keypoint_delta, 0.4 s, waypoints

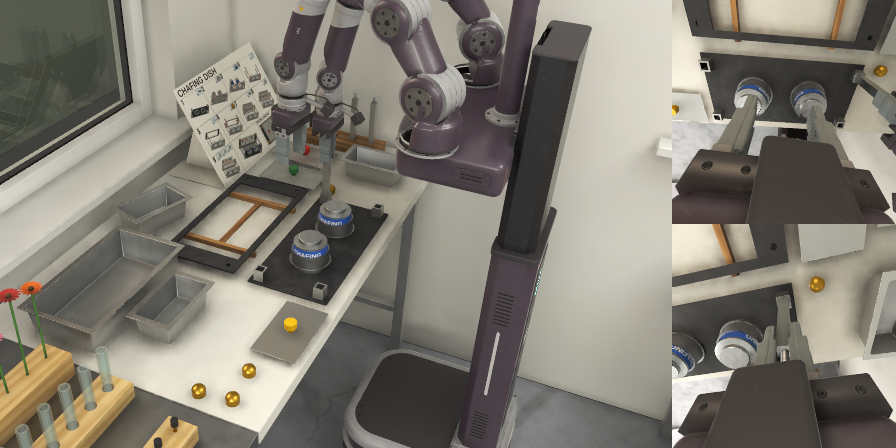R 14 930 1719, 0 100 0, 39 0 92, 16. L -72 840 1555, -1 100 0, 49 0 87, 60. Base. Camera 1861, 2 55 83, 100 -4 0

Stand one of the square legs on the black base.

R500500499491500479509500524 L500500501 B500500500
